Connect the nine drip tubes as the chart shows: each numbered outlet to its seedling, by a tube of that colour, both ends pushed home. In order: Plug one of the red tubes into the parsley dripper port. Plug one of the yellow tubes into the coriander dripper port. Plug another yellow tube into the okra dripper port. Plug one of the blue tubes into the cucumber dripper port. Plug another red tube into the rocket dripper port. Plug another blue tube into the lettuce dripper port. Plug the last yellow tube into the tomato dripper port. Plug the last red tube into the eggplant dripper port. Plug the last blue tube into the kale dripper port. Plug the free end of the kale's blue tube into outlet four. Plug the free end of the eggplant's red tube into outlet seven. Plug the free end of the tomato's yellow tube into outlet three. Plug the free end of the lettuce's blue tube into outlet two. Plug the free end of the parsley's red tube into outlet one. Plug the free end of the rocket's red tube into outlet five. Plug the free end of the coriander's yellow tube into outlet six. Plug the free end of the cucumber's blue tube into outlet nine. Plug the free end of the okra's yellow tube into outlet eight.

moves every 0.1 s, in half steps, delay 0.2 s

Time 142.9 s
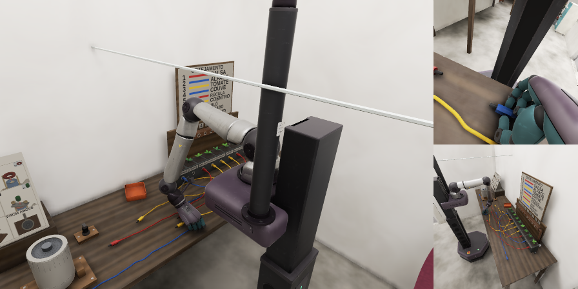C526 R483714476522595521570500428004t518533607i518561608m506544574r490541566l479539560e479584498

Rt501510494i502488493m500500497r500500498l500500498
Rt502519488i504482487r500500497l500500497
Rm500500497
Rt502516492i503485492m500500497r500500497l501501497
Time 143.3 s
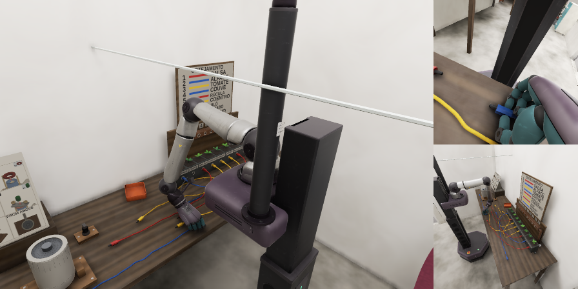C526 R483714476522595521570500428002t518534605i519558606m507544572r490541564l479539558e479585498

Rt501511496i502489496m500500497r500500497
Rt501509497i501491497m500500497l501501498
Rt501509496i502491496m500500497r500500497l500500498
Rt501509495i502490495m500500497l500500498
hold
